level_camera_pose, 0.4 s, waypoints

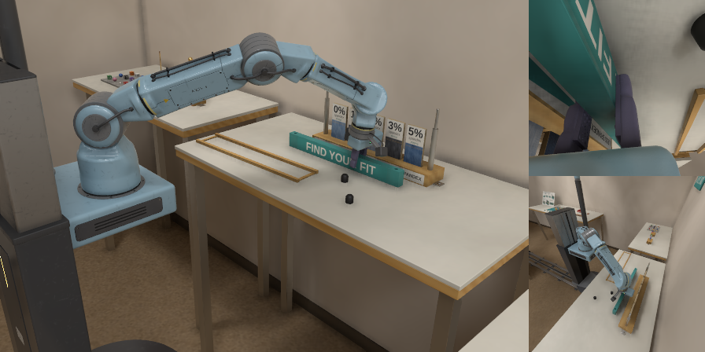R 251 588 1379, -11 99 13, -75 0 -66, 21. Base. Camera 616, 0 41 91, 100 0 0
R563647595489599513425500434021 B500500500

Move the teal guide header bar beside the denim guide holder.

R563648594489599513425500434037
